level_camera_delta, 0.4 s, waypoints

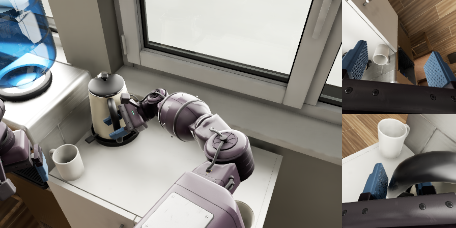R -204 698 664, -89 34 -30, -41 -34 85, 43. L -321 508 350, 0 100 0, -95 0 -32, 94. Camera 833, -2 69 72, 100 2 0

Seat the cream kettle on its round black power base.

R500499500503500500516 L500500499
